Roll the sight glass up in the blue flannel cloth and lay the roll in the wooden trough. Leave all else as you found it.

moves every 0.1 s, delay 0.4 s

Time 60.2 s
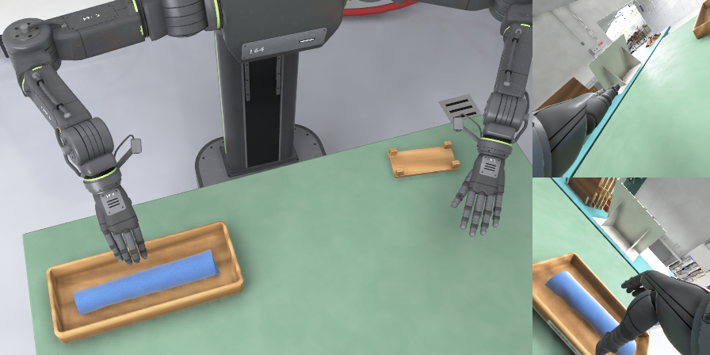C557 R439761389501600497544497410081t513489603i518589604m503590605r489590602l477587586e387725474 L603773411491595471530530591025t547413562i522380582m504371586r485378582l467396571e633727515

done
